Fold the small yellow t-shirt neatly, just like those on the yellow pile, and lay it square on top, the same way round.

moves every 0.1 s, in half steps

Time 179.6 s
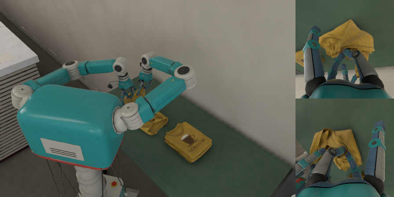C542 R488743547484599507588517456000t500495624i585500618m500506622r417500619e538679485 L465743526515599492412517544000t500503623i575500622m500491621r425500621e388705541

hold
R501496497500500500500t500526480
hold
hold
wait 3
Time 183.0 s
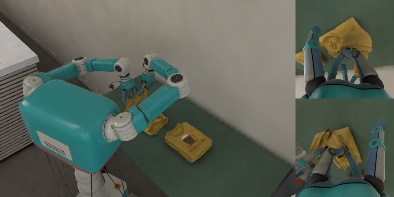C542 R491743544485598508586517452000t500494624i585500618m500507622r417500619e529683474 L468743524515598492414517547000t500503623i575500622m500491621r425500622e396709558

R470498525500490500500 L478498518500490500500 B496484476
R470496525502490499500 L477496517500490500500 B496483476
R469496523502490499500 L478496514500490500500 B497482474
R473498521500492500500 L480498513500492500500 B497481476
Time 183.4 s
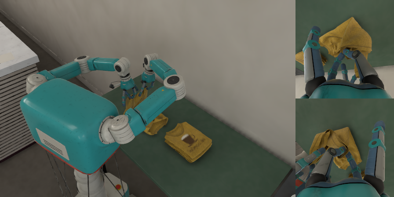C542 R492742544485599509586517452000t500494624i585500618m500507622r417500619e525683471 L469743524515598492414518548000t500503623i575500622m500491621r425500622e400710562

R473500526500490500500 L479500520500490500500 B496479480
R467496527500490500500 L474498520500490500500 B496478478
R468494521500490500500 L475496513500492500500 B496477477
R476498519500492500500 L481496512500492500500e482498514 B496476480
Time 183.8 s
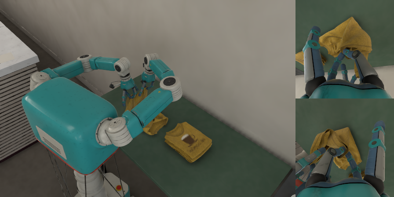C542 R491743545485598508586517453000t500494624i585500618m500507622r417500619e520685471 L468743525515598492414518548000t500503623i575500622m500491621r425500622e402711567

R474498523500492500500e476498524 L479496516500490500500e482496514 B495475479
R474496520502492499500 L480496513500490500500e482498514 B495474480
R473496517502492499500 L479496511500492500500 B496474478
R481498515500492500500 L484498508500494500500 B496472480
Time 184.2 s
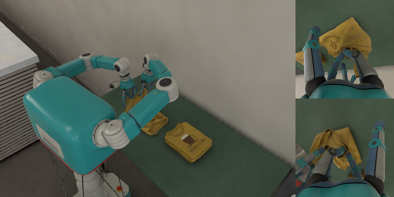C542 R491743544485599508586517452000t500494624i585500618m500507622r417500619e516685469 L468743524516598492414518547000t500503623i575500622m500491621r425500622e405711571

R479498520500492500500 L484498513500492500500 B496471485
R472496519500492500500 L478498514500492500500 B496471483
R476494515500494500500 L482496509500494500500 B496470485
R482498514500494500500 L486498507501494502500 B497469485
